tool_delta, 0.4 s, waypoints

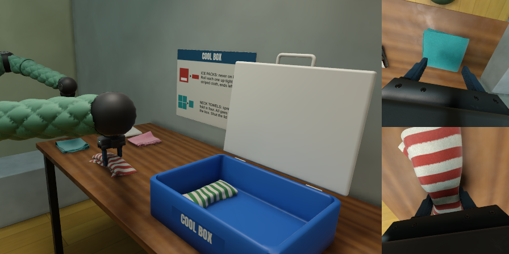R -333 504 1183, 0 100 0, 75 0 66, 56. L -601 412 1407, 0 100 0, -62 0 78, 84. Camera 525, 1 27 96, 100 -3 0

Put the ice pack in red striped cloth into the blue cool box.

R500500497501500500487 L500499500
